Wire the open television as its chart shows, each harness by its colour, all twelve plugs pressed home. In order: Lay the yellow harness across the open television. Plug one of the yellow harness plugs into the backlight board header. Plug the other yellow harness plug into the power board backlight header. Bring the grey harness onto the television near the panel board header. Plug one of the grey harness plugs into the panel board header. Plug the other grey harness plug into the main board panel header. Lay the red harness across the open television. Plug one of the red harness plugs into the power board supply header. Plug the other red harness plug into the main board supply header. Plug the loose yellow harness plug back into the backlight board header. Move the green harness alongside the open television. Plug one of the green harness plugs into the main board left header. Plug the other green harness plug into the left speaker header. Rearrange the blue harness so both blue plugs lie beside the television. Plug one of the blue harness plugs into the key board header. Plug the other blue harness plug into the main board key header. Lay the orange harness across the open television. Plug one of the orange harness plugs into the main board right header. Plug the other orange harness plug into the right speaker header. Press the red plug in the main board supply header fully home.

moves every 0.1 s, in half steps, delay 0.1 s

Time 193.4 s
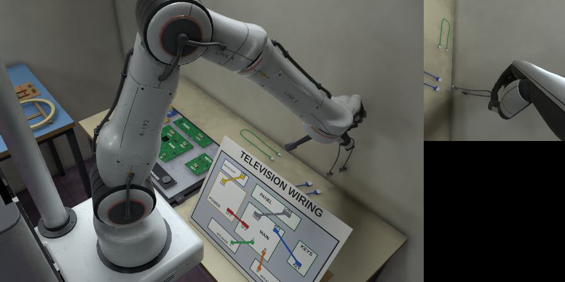C543 R593678448561579510504485599000t525558655i526574657m510564589r486560580l469559572e482563381

R434498579505504493500
R435498577505504493500
R439500574505502494500
R441498574504502496500
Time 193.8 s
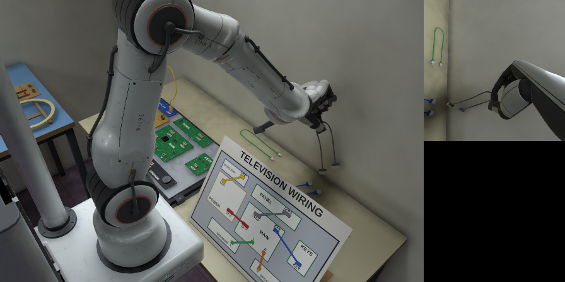C543 R581678464565576510507482598000t525558655i526574657m510564589r486560580l469559572e477562384

R441498574502502498500
R439498575500502498500
R441498574500502498500
R441496574
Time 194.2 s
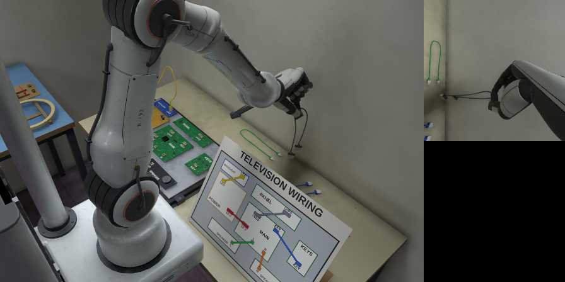C543 R566678483566574509508481598000t525558655i526574657m510564589r486560580l469559572e472562390

R441496572500502500500
R442498570
R439498574500502502500
R441498574498502502500
